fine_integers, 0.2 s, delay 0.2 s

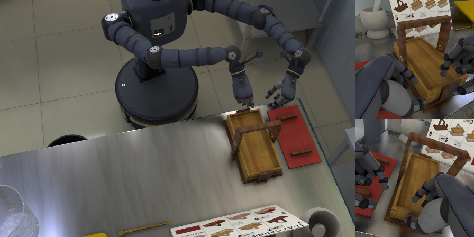R 689 142 959, 25 28 -93, 92 -36 14, 15, tips 15 26 125, 15 68 125, 7 44 74, -10 40 66, -22 39 60. L 717 212 958, -13 -62 -77, -92 37 -14, 16, tips 15 -25 124, 15 -68 126, 7 -44 74, -10 -40 66, -22 -39 60. Base. Camera 1335 -540 2396, -43 22 -87, 44 90 1
68882,14225,95925,-24579,-17161,-5735,1518,1463,2578,12470,1493,6816,12521,662,4377,7427,-1012,4007,6612,-2163,3868,5993,71731,21199,95785,13929,-21686,6570,1621,1490,-2485,12382,1506,-6824,12573,661,-4387,7445,-987,-4046,6594,-2151,-3860,5973,0,0,0

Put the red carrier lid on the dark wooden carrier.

68818,14261,95945,-24589,-17155,-5736,1505,1467,2579,12473,1524,6826,12541,656,4388,7450,-1017,3999,6614,-2135,3867,5992,71685,21173,95844,13909,-21686,6573,1629,1537,-2492,12382,1494,-6797,12571,657,-4396,7464,-992,-4065,6521,-2130,-3855,5974,8829,584,1382
